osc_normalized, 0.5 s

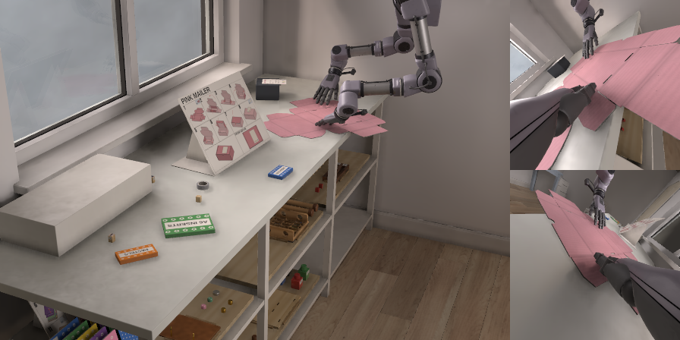R 337 -302 761, 4 8 -100, 26 96 8, 28, tips 56 104 74, 30 141 100, 5 153 102, -20 143 100, -44 121 87. L 277 144 760, 4 -5 -100, -48 87 -7, 31, tips 56 -103 74, 30 -143 97, 5 -156 99, -20 -144 98, -45 -123 84. Base. Camera 125 2822 1793, 17 -90 -41, -98 -18 1

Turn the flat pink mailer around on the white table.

[0.425, 0.222, -0.004, 0.005, 0.001, 0.182, 0.73, 0.000, 0.000, 0.000, 0.006, 0.028, -0.015, 0.000, 0.000, 0.000, 0.000, 0.000, 0.000, 0.000, 0.000, 0.000, -0.186, 0.016, -0.002, 0.002, 0.004, -0.074, 0.68, 0.000, 0.000, 0.000, -0.001, 0.005, 0.006, 0.000, 0.027, 0.016, 0.001, -0.007, -0.003, 0.000, 0.000, 0.000, 0.000, 0.000, 0.000]
